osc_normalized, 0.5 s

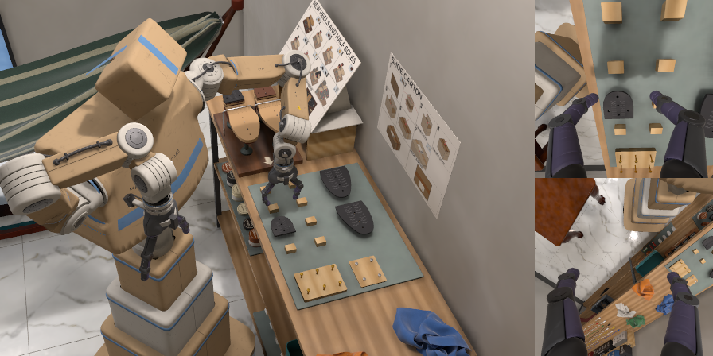R 280 -239 500, 0 0 -100, 0 100 0, 126, tips 0 -74 146, 0 74 147. L 246 354 93, -1 0 -100, 67 75 0, 76, tips 0 47 146, 0 -46 146. Base. Camera 897 -883 1619, -35 61 -72, 86 51 1

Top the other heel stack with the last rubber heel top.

[-0.001, -0.006, 0.000, 0.000, 0.000, 0.000, -1.00, 0.000, 0.000, 0.000, 0.000, 0.000, 0.000, 0.185, -0.273, -0.137, 0.000, 0.000, 0.000, -0.21, 0.000, 0.000, 0.000, 0.000, 0.000, 0.000, 0.000, 0.000, 0.000]
